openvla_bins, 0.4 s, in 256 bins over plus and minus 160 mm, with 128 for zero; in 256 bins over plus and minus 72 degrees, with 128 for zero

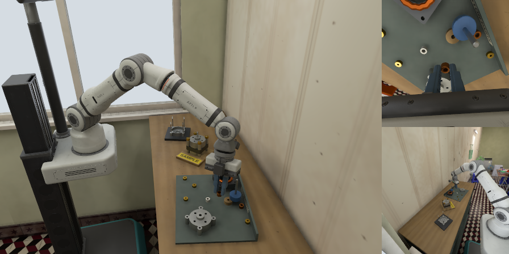R 99 218 957, -8 95 31, 88 21 -42, 15. Camera 735, -1 -88 -48

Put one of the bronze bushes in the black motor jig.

102 83 186 128 129 128 0
